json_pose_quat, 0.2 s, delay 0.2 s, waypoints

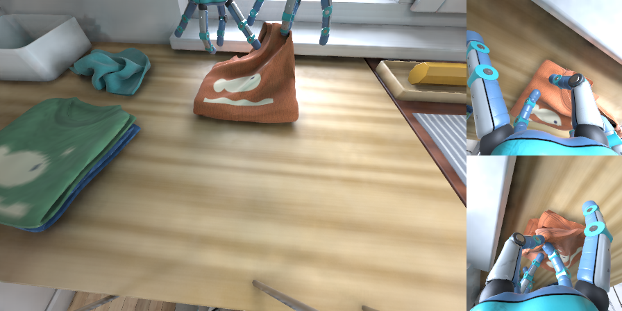R 543 -104 103, 5 7 -100, -92 39 -2, 0, tips 0 -8 120, 76 0 122, 0 5 119, -75 0 122. L 566 39 66, 0 -3 -100, 93 -37 1, 24, tips 0 19 122, 96 0 109, 0 -18 122, -95 0 110. Base. Head 0 56. Camera 148 0 240, 56 0 -83, 0 -100 0
{"right": {"position": [0.543, -0.104, 0.103], "rotation": [0.038, -0.551, 0.834, 0.016], "gripper": 0.000, "thumb": [0.000, -0.008, 0.120], "index": [0.076, 0.000, 0.122], "middle": [0.000, 0.005, 0.119], "ring": [-0.075, 0.000, 0.122]}, "left": {"position": [0.566, 0.039, 0.066], "rotation": [0.013, 0.827, 0.562, -0.009], "gripper": 0.024, "thumb": [0.000, 0.019, 0.122], "index": [0.096, 0.000, 0.109], "middle": [0.000, -0.018, 0.122], "ring": [-0.095, 0.000, 0.110]}, "base": [0.000, 0.000, 0.000], "head": [0.002, 0.979]}

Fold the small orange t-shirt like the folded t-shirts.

{"right": {"position": [0.553, -0.106, 0.081], "rotation": [0.035, -0.546, 0.837, 0.017], "thumb": [0.000, 0.014, 0.101], "middle": [0.000, -0.025, 0.090]}, "left": {"position": [0.561, 0.029, 0.041], "rotation": [0.011, 0.827, 0.563, -0.010], "gripper": 0.025, "thumb": [0.000, 0.020, 0.123], "index": [0.095, 0.000, 0.109], "middle": [0.000, -0.020, 0.123], "ring": [-0.096, 0.000, 0.109]}, "base": [-0.001, 0.000, 0.000], "head": [0.002, 0.969]}
